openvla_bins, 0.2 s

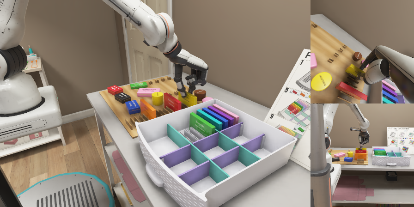R 130 -46 800, 6 88 46, 88 -27 40, 0, tips 21 51 177, 22 82 178, 9 62 104, -14 57 93, -31 56 84. Base. Camera 406, -5 -89 -45

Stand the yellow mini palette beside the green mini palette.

128 125 127 128 128 128 0 128 132 127 129 125 127 128 128 126 128 128 126 128 128 127 128 128 128
